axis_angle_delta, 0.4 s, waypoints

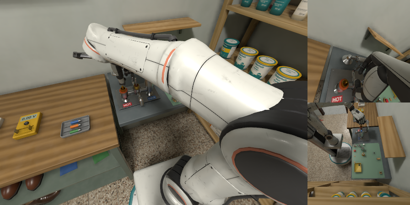R 547 116 1018, 8 -5 -100, 90 -43 9, 9, tips 24 44 155, 25 88 156, 9 62 105, -14 57 94, -30 56 84. Base. Head -17 49. Camera 15 134 1416, 63 -20 -75, -30 -96 0

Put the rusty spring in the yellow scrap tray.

position: 0.3 -2.0 0.9; rotation: 0.02 0.00 1.00 25.6; gripper: 0.9; thumb: 0.0 0.0 0.0; index: 0.0 -0.1 0.0; middle: 0.0 0.1 0.0; ring: 0.0 0.0 0.0; little: 0.1 0.0 -0.1
base: 0.0 0.0 0.0
